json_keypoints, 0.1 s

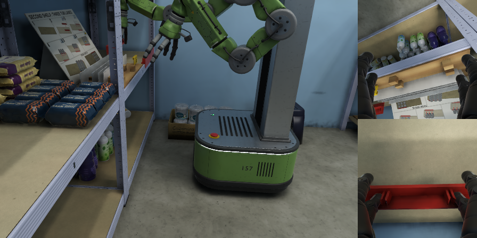R 687 -381 559, 14 0 -99, -2 100 0, 126, tips 18 -74 147, 18 74 147, -18 66 147, -18 -66 147. L 389 123 591, 41 -9 -91, 40 91 9, 126, tips 18 74 147, 18 -74 147, -18 -74 147, -18 74 147. Base. Camera 229 1294 817, 6 -92 -39, -100 -8 3
{"right": {"points": [670.4, -380.8, 677.6, 688.3, -453.7, 558.8, 685.2, -307.7, 558.5], "thumb": [18.5, -73.6, 146.9], "index": [18.4, 74.1, 146.6], "middle": [-18.4, 65.6, 146.9], "ring": [-18.4, -65.9, 147.1]}, "left": {"points": [339.7, 133.8, 700.2, 417.8, 189.2, 597.5, 359.4, 55.8, 585.0], "thumb": [18.4, 74.0, 146.5], "index": [18.4, -74.1, 146.7], "middle": [-18.4, -74.0, 146.9], "ring": [-18.4, 73.5, 147.1]}, "base": [0.0, 0.0, 0.000]}

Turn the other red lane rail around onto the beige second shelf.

{"right": {"points": [669.3, -380.9, 679.2, 687.4, -453.8, 560.4, 684.2, -307.7, 560.2], "thumb": [18.5, -74.1, 146.9], "index": [18.4, 74.1, 146.7], "middle": [-18.4, 55.1, 149.0], "ring": [-18.4, -56.3, 149.1]}, "left": {"points": [338.8, 133.9, 700.8, 416.9, 189.2, 598.0, 358.5, 55.9, 585.7], "index": [18.4, -73.8, 146.8], "middle": [-18.4, -73.4, 146.9], "ring": [-18.4, 74.4, 147.2]}, "base": [6.1, 0.0, 0.000]}
